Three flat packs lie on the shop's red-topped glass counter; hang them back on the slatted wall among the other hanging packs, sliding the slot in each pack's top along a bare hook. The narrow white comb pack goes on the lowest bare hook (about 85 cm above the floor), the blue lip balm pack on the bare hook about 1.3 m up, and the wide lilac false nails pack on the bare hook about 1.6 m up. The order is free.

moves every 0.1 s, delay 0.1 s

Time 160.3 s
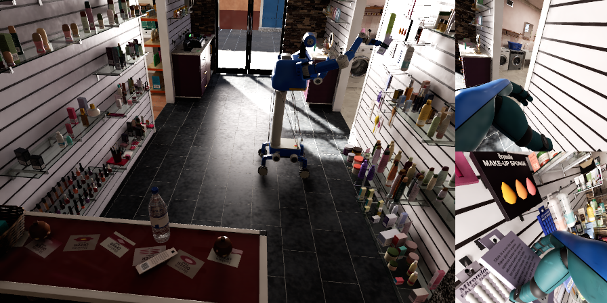C532 R858648947589539522525499403079t516500625i521593626m504594625e757675914 L824719999573559465457500410078t515500625i521407625m504407625e757766999

R505503499
R505503499500501499500
R504503500
R504503501500501499500
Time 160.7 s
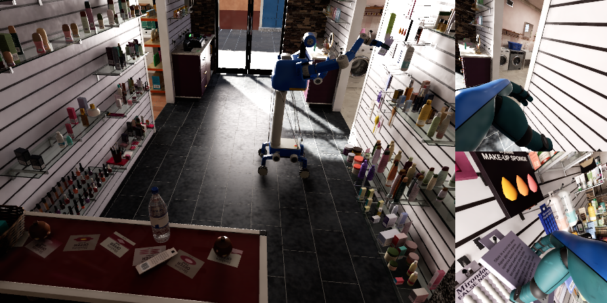C532 R861650946590539522524499403079t515500624i521594626m504594625e758676915 L824719999573559465457500410078t515500625i521407625m504407625e757766999

R504503501500501498500
R504503501501502497500
R506503502501503496500
R508503502501504495500
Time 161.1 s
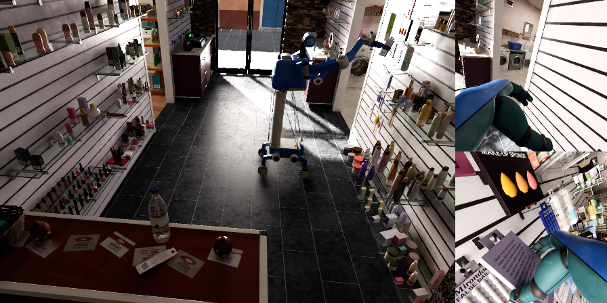C532 R863652947591536520522499402079t515500624i521594626m504594625e759677916 L824719999573559465457500410078t515500625i521407625m504407625e757766999

R508503502501505494500
R509502502501506493500e503497509
R510502502501506493500e502493511
R509501502501506492500e503494513
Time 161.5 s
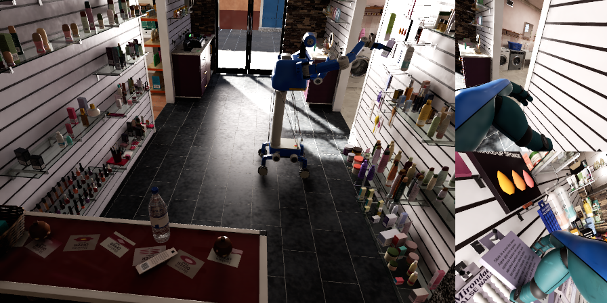C532 R868653947595528514515499401079t515500624i521593626m504594625e760677919 L824719999573559465457500410078t515500625i521407625m504407625e757766999

R509502502501507492500e504496515
R510502502500507493500e505495518
R511502502500507493500e506495521
R511502502501506493500e506497522
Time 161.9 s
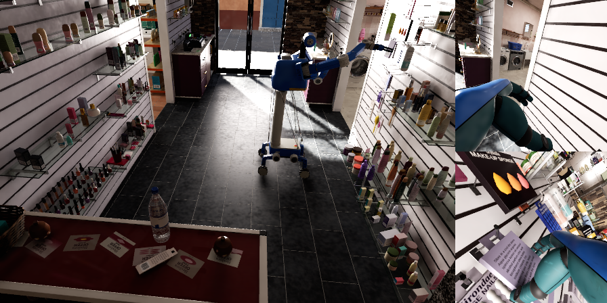C532 R873654947598517505505499400079t515500624i521594626m504594625e762675925 L824719999573559465457500410078t515500625i521407625m504407625e757766999

R509501502501506493500e506498522
R504500501
Rt499517500m501495499
hold
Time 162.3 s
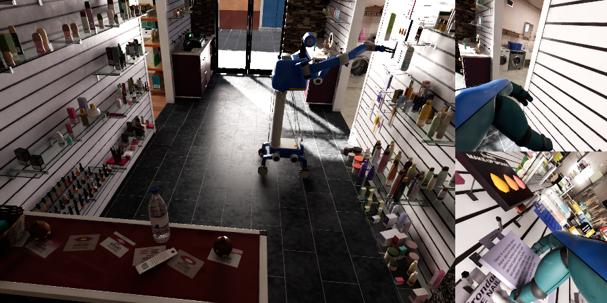C532 R877655948600509497497500400079t515500624i521593626m504594625e763673932 L824719999573559465457499410078t515500625i521407625m504407625e757766999

hold
hold
R499499500
R499499499
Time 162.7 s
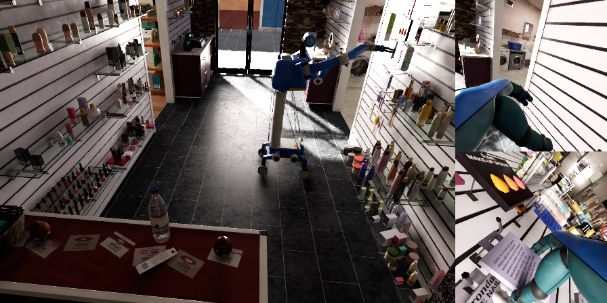C532 R877655948600509497497500400079t514500624i521593626m504594625e763673932 L824719999573559465457500410078t515500625i521407625m504407625e757766999

hold
Rt502517500
hold
hold
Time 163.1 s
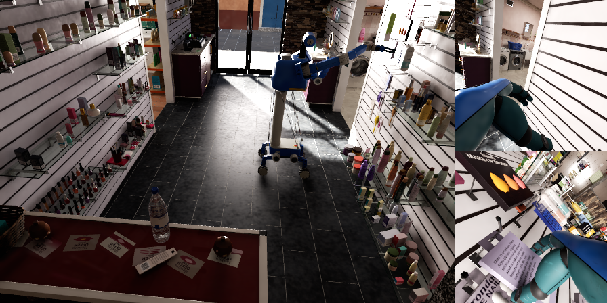C532 R877655948600509497497500400079t514500624i521593626m504594625e763673932 L824719999573559465457500410078t515500625i521407625m504407625e757766999

Rt501508501i500494501m500497500 L493500522504506501500
Rt499500500i500499500m500500501 L488502544508513502500
R498498502t499498500i500502500m500502500 L485503555509516502500
Rt499497500i500504500m500504500 L484503555509516503500
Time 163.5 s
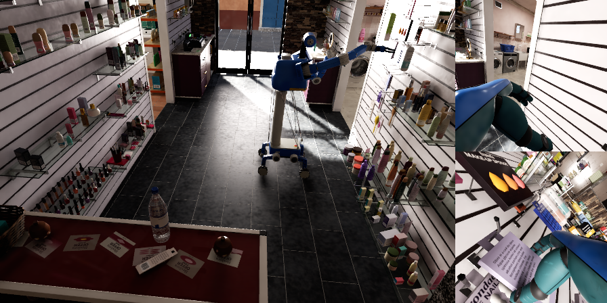C532 R877655947600509497497500400081t514498624i521594626m504595625e763673932 L821720999567563461446505416078t515500625i521407625m504407625e754768999

Rt500491499i500509499m500510499 L485503553509515503500e478503536
R497499500t501489499i500509499m500511500 L486503551509515502500e477501538
R489499499t502492499m500507500e496495495 L486503550509515502500e470496547
R480499500t502498500e491488488 L485503550509515503500e463490554
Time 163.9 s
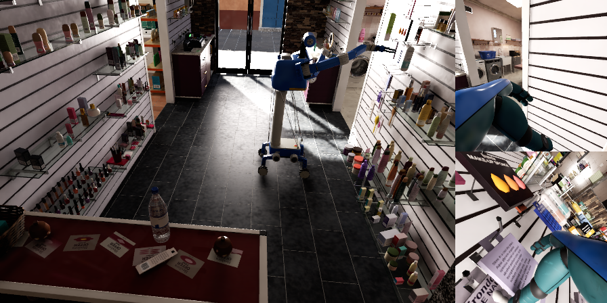C532 R877655948600509497497500400096t514488623i521604625m504606625e763673932 L814723999554571456428513432078t515500625i521407625m504407625e744770999

R475497501e488485486 L482502549509515503500e464488546
R474498501e488485488 L479502549509516502500e463487540
R475499500e489489488 L478502547509516502500e467487532
R476500501 L476503544509515503500
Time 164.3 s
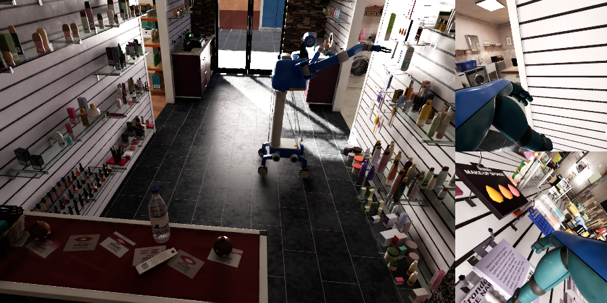C532 R867655949600508497497500400096t515488623i521605624m504606625e758667925 L806725999540580455413518453078t515500625i521407625m504407625e728765999

R477500500 L473504542509515503500e472487522
R476500498500499501500 L471503540509515503500e469484523
R474500498500498502500 L467502538509515502500e466482523
R472501497500497503500 L463502537509515502500e464481521
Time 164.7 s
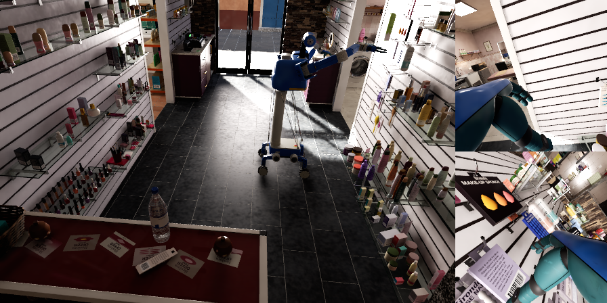C532 R857656949600509498498499400096t515488623i521605624m504606625e754664919 L794727999527587458404518477078t515500625i521407625m504407625e715759999

R472503496500496505500 L460503535509514503500e462479519
R472503495500495506500 L459503532509514503500e461478516
R472504494499494506500 L459503530508514502500e458475514
R473504494499494506500 L458502529508513502500e461475511
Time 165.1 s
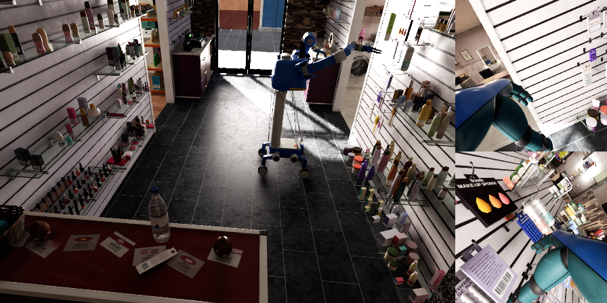C532 R845658949599516505505499400096t515488623i521605624m504606625e747663910 L776729999515593465401517501078t515500625i521407625m504407625e698750999

R473504494500495506500 L457502529509513503500e463474509
R472504494500495506500 L458503529509513503500e463471507
R472504495499494506500 L458503529508513503500e464467505
R472504495499494506500 L457503529508514503500e466465503
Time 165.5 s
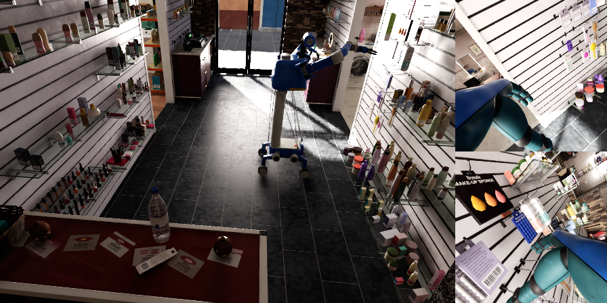C532 R833660947596525513513499401096t515488623i521605624m504606625e739662901 L757731999506597475403512522078t515500625i521407625m504407625e681739999

R473505494500495506500 L457503529508514502500e471465502
R473505494500495506500 L457503529508513502500e481477500
R473504495500494506500 L457503529509513503500e491486500
R475504495500494505500e482506485 L460503527508513503500e495489500
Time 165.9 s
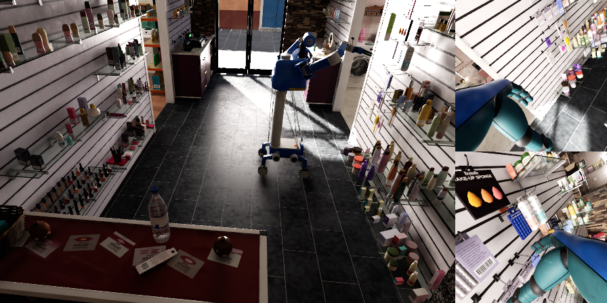C532 R821663945592533520522499402096t515488623i521605624m504606625e730663893 L738733999499599486409505542078t515500625i521407625m504407625e668726999

R484502496500497503500 L475502516505508502500
L491500505
hold
hold
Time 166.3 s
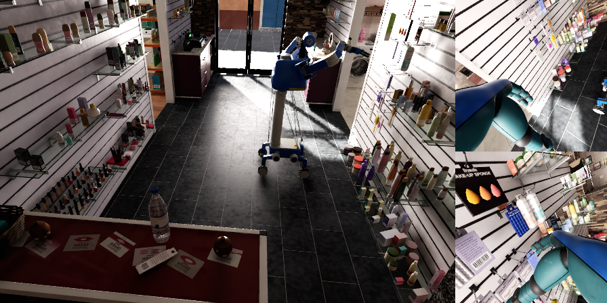C532 R816664944590537524526500403096t515488623i521605624m504606625e724665889 L729734999496600492414501551078t515500625i521407625m504407625e667723999

hold
hold
L498498498
R497498498 L498498497
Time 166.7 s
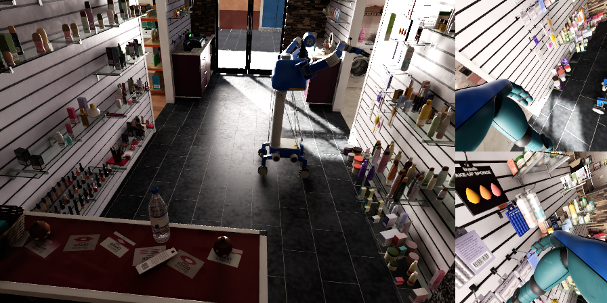C532 R816664944590537524526500403096t515488623i521605624m504606625e725664889 L730734999496600492414500551078t515500625i521407625m504407625e667723999

hold
hold
hold
B500499499
B501496496
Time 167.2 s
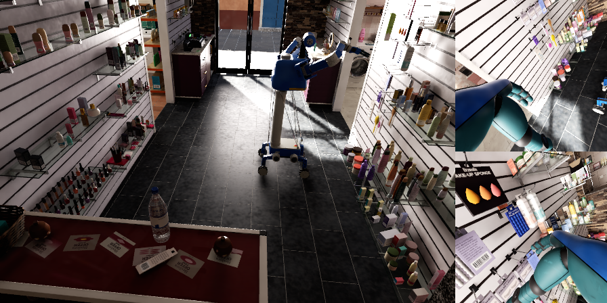C532 R816664944590537524525500403096t515488623i521605624m504606625e724664889 L730734999496600492414500551078t515500625i521407625m504407625e667723999

B503492493
B504487489
R500500494 B506483484
B507478480
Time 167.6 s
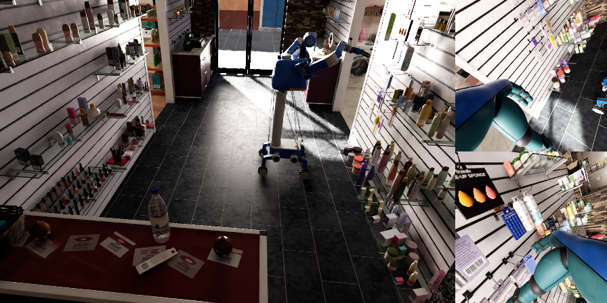C532 R815664937591537521523500403096t515488623i521605624m504606625e722665884 L735735999495600492415500553078t515500625i521407625m504407625e670723999

B508474477
B509470473
B510466469
B511461466
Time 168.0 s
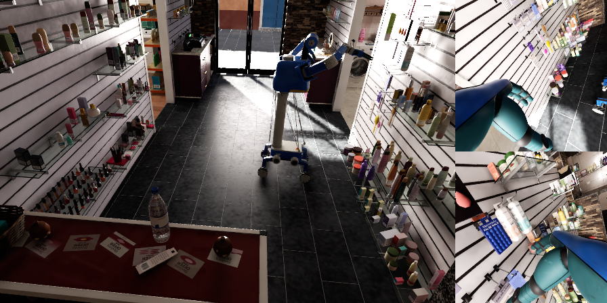C532 R812664913592537514515500401096t515488623i521605624m504606625e716665869 L750734999495600493419500559078t515500625i521407625m504407625e681724999

L499498498 B513458463
B514455459
B514452457
B515448454
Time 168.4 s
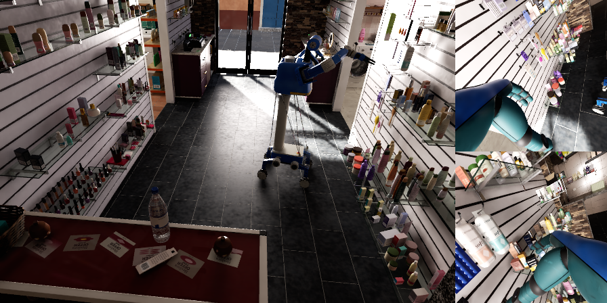C532 R802664873593537502502500400096t515488623i521605624m504606625e699665840 L772735999494600493428500570078t515500625i521407625m504407625e702724999

B515445451
B516441448
B517440447
B518437444
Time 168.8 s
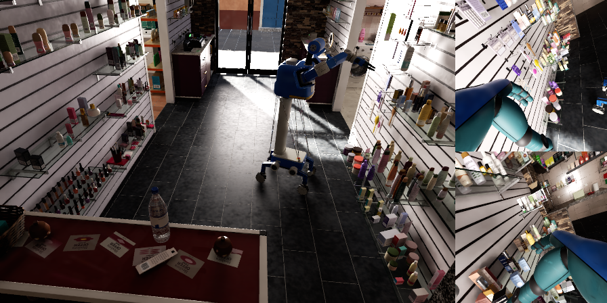C532 R784664829592537487486500401096t515488623i521605624m504606625e676665812 L792735999493600494440500580078t515500625i521407625m504407625e719724999

B518436442
B518433440
B518432440
B519430438
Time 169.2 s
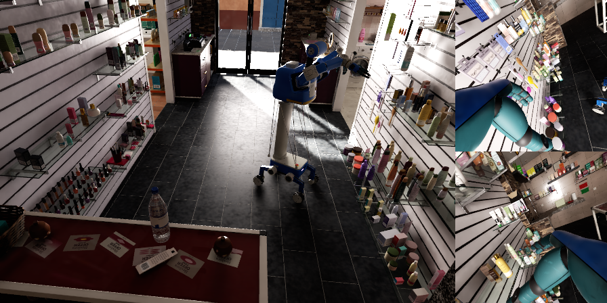C532 R754664781588537471468500405096t515488623i521605624m504606625e646665785 L806735999492600496456500590078t515500625i521407625m504407625e733723999

B519429437
B519428436
B519428436
B519428436
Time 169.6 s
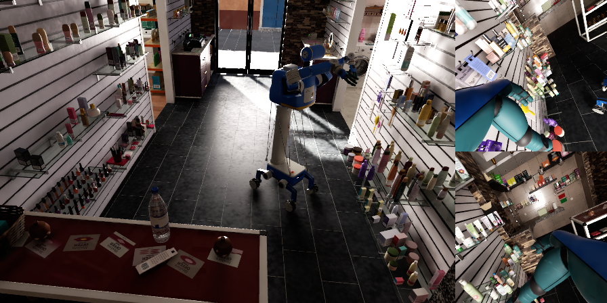C532 R719664743582537456453500412096t515488623i521605624m504606625e618665768 L810735968491600497471500596078t515500625i521407625m504407625e739723991

B519429437
B519429436
B519430438
B519430438
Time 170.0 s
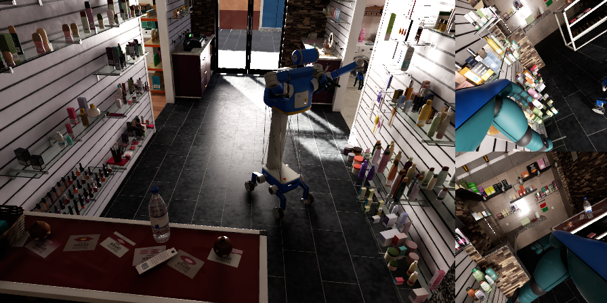C532 R665664703570537439435500424096t515488623i521605624m504606625e567665748 L803734903491600499493500600078t515500625i521407625m504407625e737723935

B519432439
B518433440
B517436443
B517438445
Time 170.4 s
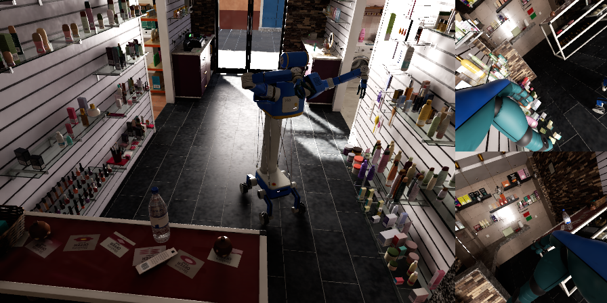C532 R620665682560537429423500436096t515488623i521605624m504606625e535665743 L788734856491600501509500600078t515500625i521407625m504407625e731723904

B517441447
B516442449
B515445451
B514449454
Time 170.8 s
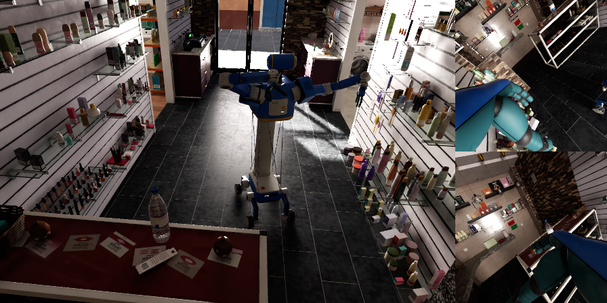C532 R573664668548537420414500449096t515488623i521605624m504606625e498664742 L767735814491600502525500597078t515500625i521407625m504407625e717723869

B514452457
B513455460
B512460464
R501498503500500501500 B511463467
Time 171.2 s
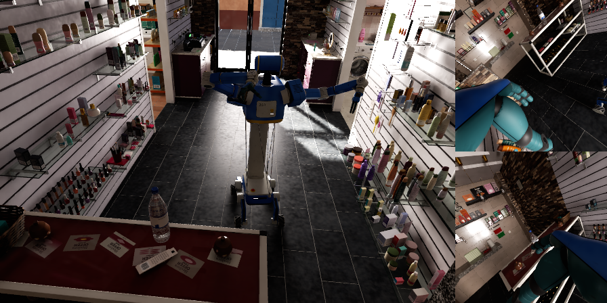C532 R532665663537537415408500461096t515488623i521605624m504606625e468664746 L744734782492600504537500593078t515500625i521407625m504407625e702723842

B510467470
B509471474
B508475477
B506479481
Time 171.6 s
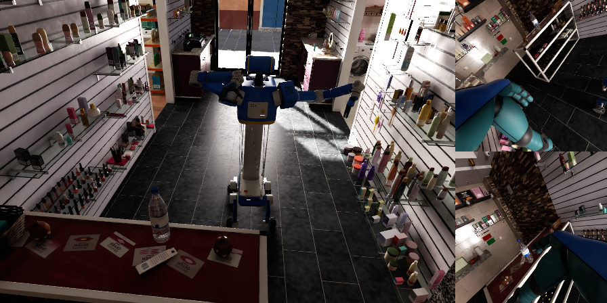C532 R503664663528537412405500469096t515488623i521605624m504606625e444664752 L725734761492600504546500589078t515500625i521407625m504407625e687723822

B505483485
B504488489
B503493493
hold
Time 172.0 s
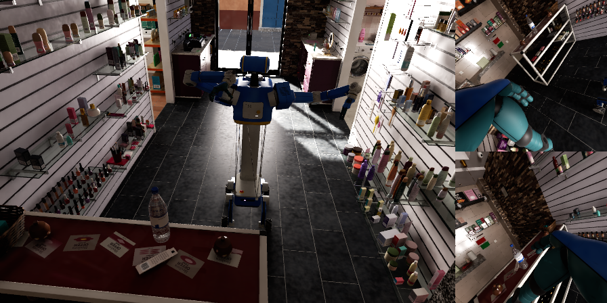C532 R492664663525537411404500473096t515488623i521605624m504606625e437664754 L718734753493600504549500587078t515500625i521407625m504407625e682723816

hold
hold
hold
hold
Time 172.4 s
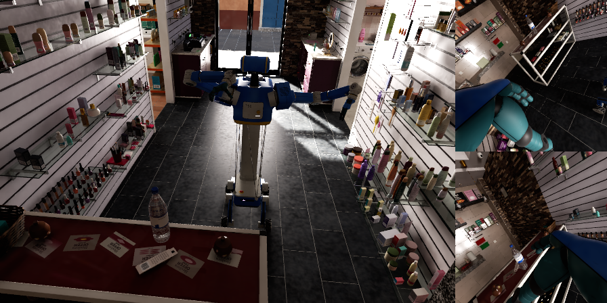C532 R493664663525537411404500473096t515488623i521605624m504606625e436664754 L718735753492600504549500587078t515500625i521407625m504407625e682723815

hold
hold
B501500499
B504502495
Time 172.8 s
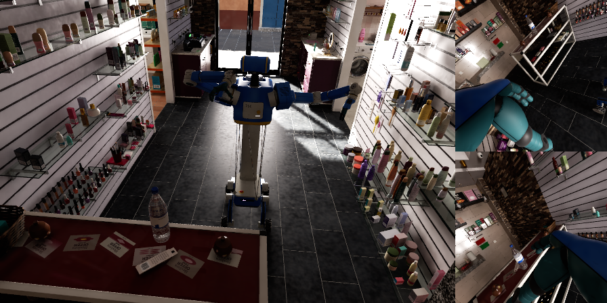C532 R493664663525537411404500473096t515488623i521605624m504606625e436664754 L718734753492600504549500587078t515500625i521407625m504407625e682723815

B510504490
B516505485
B521507480
B526509474
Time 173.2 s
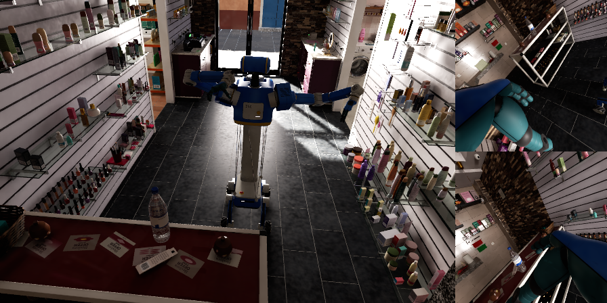C532 R488664660521537409403500477096t515488623i521605624m504606625e436664753 L717734739492600504553500585078t515500625i521407625m504407625e684723803

B531510468
B536511464
B541513459
B545514455
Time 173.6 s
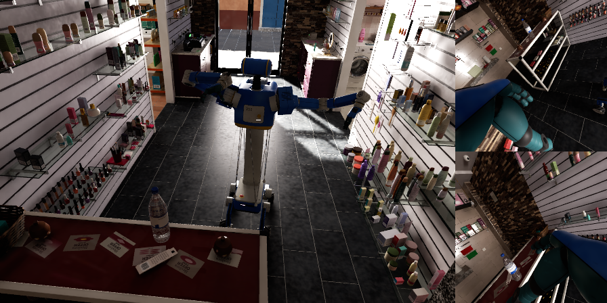C532 R476664652511537408401499488096t515488623i521605624m504606625e434664750 L713734706493600505562500578078t515500625i521407625m504407625e686723773

B550515450
B553516447
B557517443
B560517440
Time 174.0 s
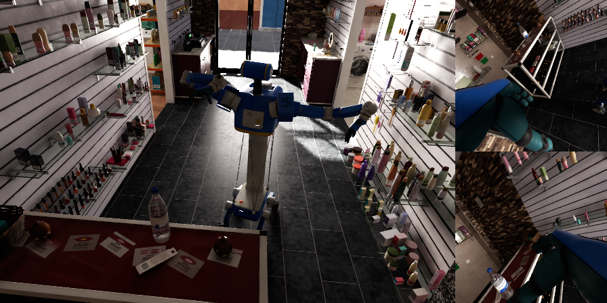C532 R457664642496537407400499504096t515488623i521605624m504606625e431664746 L699735657494600507574500567078t515500625i521407625m504407625e683723728

B563518437
B565519435
B567519433
B568520432
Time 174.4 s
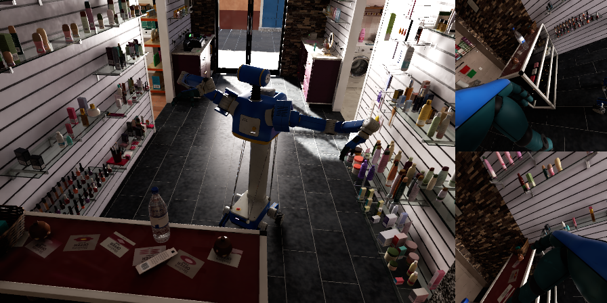C532 R431664635477537410403499524096t515488623i521605624m504606625e426665743 L671735601495600508586500551078t515500625i521407625m504407625e670723674

B569520431
B570520430
B571520430
B570520431
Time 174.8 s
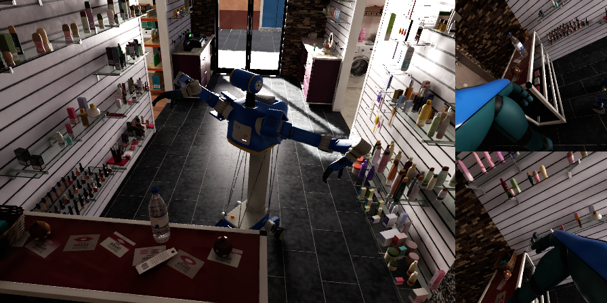C532 R403664633459537417410499544096t515488623i521605624m504606625e421665739 L630735549497600509595500532078t515500625i521407625m504407625e645723621

B570519430
B568519432
B566519434
B565519435
